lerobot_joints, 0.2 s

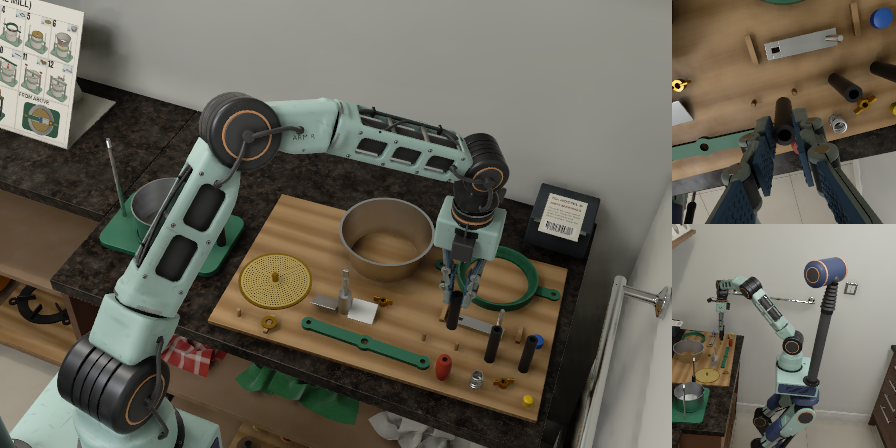R joints 10 42 -46 83 31 67 -62, 468 -353 975, 0 -1 -100, 4 -100 1, 18. Torso joints 334. Base. Camera -432 -477 2013, 66 25 -71, 38 -92 2
{"j1.pos": 9.7, "j2.pos": 42.5, "j3.pos": -45.7, "j4.pos": 82.7, "j5.pos": 31.0, "j6.pos": 67.4, "j7.pos": -61.8, "grip.pos": 13, "t1.pos": 334.5, "forward.pos": 0.0, "left.pos": 0.0, "turn_left.pos": 0.0}

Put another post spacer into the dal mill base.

{"j1.pos": 3.7, "j2.pos": 37.4, "j3.pos": -47.3, "j4.pos": 85.4, "j5.pos": 27.9, "j6.pos": 69.3, "j7.pos": -57.2, "grip.pos": 0, "t1.pos": 334.4, "forward.pos": -0.1, "left.pos": 0.3, "turn_left.pos": 0.0}
